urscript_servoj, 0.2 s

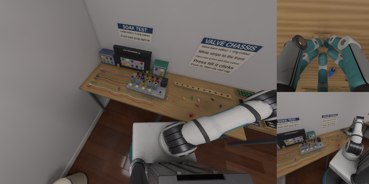R joints 74 60 70 1 51 -89, 249 -632 54, 1 1 -100, 97 26 1, 18, tips 0 -17 147, 16 -5 147, 10 14 147, -10 13 147, -16 -5 146. Torso joints 724. Base. Camera 11 181 858, 55 -1 -84, -2 -100 0
servoj([1.2832, 1.0414, 1.2237, 0.0114, 0.8830, -1.5545])
rq_move(226)
set_thumb([0.000, -0.017, 0.147])
set_index([0.016, -0.005, 0.147])
set_middle([0.010, 0.014, 0.147])
set_ring([-0.010, 0.013, 0.147])
set_little([-0.016, -0.005, 0.146])
set_torso([0.724])
set_base([0.000, 0.000, 0.0000])

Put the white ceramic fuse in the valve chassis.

servoj([1.2828, 1.0677, 1.2193, 0.0116, 0.8568, -1.5541])
set_thumb([0.000, -0.017, 0.146])
set_ring([-0.010, 0.014, 0.147])
set_base([0.000, 0.000, 0.0001])
